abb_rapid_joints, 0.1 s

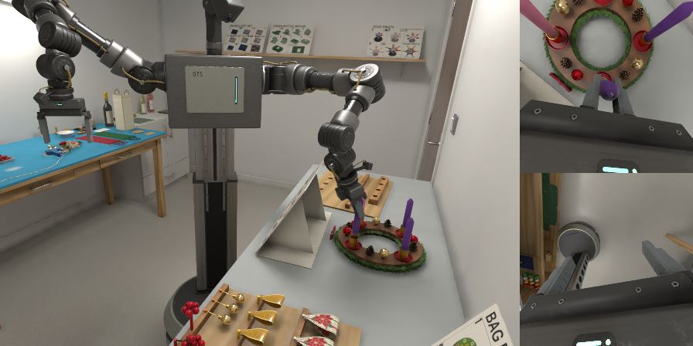R joints -12 129 5 133 -56 21 145, 344 -452 374, 0 0 -100, 0 -100 0, 110. L joints 97 37 -131 97 -76 -12 61, 497 450 158, -1 44 -90, 100 2 0, 20. Torso joints 893. Base. Camera 1397 -43 645, -92 16 -35, 16 99 3
T_ROB_R: MoveAbsJ [-12.2,128.8,5.2,133.0,-56.1,20.7,145.5], vmax, fine, tool0;
T_ROB_R: g_MoveTo 110.0;
T_ROB_L: MoveAbsJ [96.8,37.5,-130.7,96.5,-75.7,-11.6,60.9], vmax, fine, tool0;
T_ROB_L: g_MoveTo 19.6;
Set_torso [892.8];
Set_base [0.0,0.0,0.0];

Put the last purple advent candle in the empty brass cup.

T_ROB_R: MoveAbsJ [-12.2,128.8,5.2,132.9,-56.2,20.6,145.3], vmax, fine, tool0;
T_ROB_L: MoveAbsJ [95.0,36.8,-130.7,95.3,-74.7,-12.5,60.9], vmax, fine, tool0;
T_ROB_L: g_MoveTo 0.0;
Set_base [0.3,0.1,0.0];
